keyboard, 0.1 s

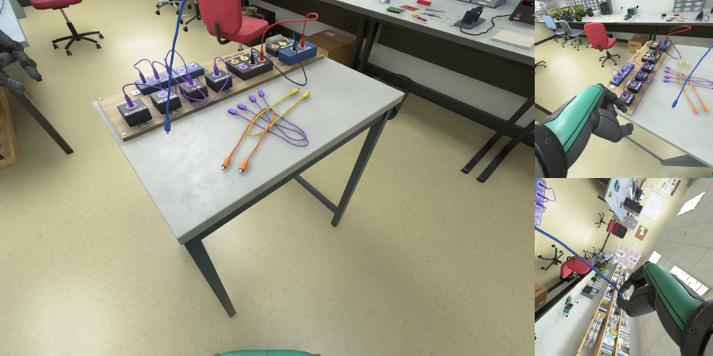R -85 -128 506, 34 24 91, -94 0 35, 1, tips 14 36 123, 16 58 125, 7 45 63, -10 43 56, -22 42 51. L -384 188 361, 46 89 0, -1 1 -100, 13, tips 15 -27 124, 15 -66 125, 6 -43 74, -10 -40 66, -21 -39 59. Base. Head 0 40. Camera 400, 0 77 64, 100 0 0

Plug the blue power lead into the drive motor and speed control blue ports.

R> d1 r6 w2 q1 x1 thumb 0 1 -1 index 0 -2 -1 L> x1
